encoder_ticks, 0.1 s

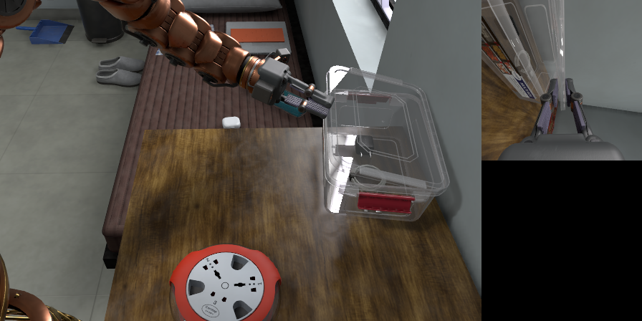R joints 38 22 -2 19 92 -25 51, 397 -614 160, -43 -88 -20, -7 -19 98, 13. Torso joints 575. Camera -223 -446 641, 71 -2 -71, -2 -100 0
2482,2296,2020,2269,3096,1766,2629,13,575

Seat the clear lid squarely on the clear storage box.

2478,2301,2020,2265,3097,1761,2609,28,575
